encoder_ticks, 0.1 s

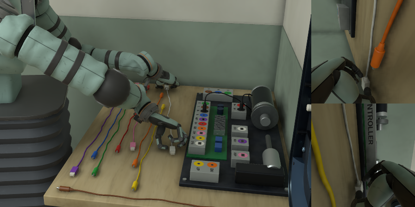R joints 62 16 -92 78 61 -131 128, 473 -108 848, 8 -65 -75, 98 -9 17, 15, tips 14 20 91, 14 58 91, 5 37 62. L joints 20 32 -25 87 9 -83 42, 514 386 845, 2 68 -73, -100 3 0, 16, tips 14 -20 90, 14 -59 91, 5 -37 63. Torso joints 332. Base. Camera 308 -1218 1484, 9 91 -40, 100 -10 1
2748,2227,1006,2935,2743,563,3509,15,14,20,91,14,58,91,5,37,62,2276,2418,1761,3036,2145,1109,2527,16,14,-20,90,14,-59,91,5,-37,63,332,0,0,2048

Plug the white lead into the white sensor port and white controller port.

2746,2223,1001,2926,2734,578,3505,15,13,20,91,14,58,91,5,37,63,2277,2416,1756,3024,2138,1122,2530,16,14,-20,90,14,-59,91,6,-37,62,332,0,0,2048
